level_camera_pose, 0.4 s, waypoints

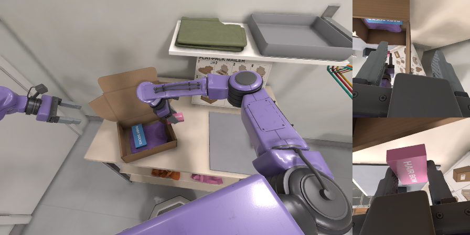R -9 551 406, 50 86 8, -20 2 98, 46. L -434 480 370, 65 70 28, -30 -10 95, 70. Base. Head -20 54. Camera 1470, 0 81 59, 100 0 0
R498638351550586508480502598046 L392620342565570528470490595070 B500500500 E500500

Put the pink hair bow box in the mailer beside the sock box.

R471643347548587514468502595046 L392620343 E499500
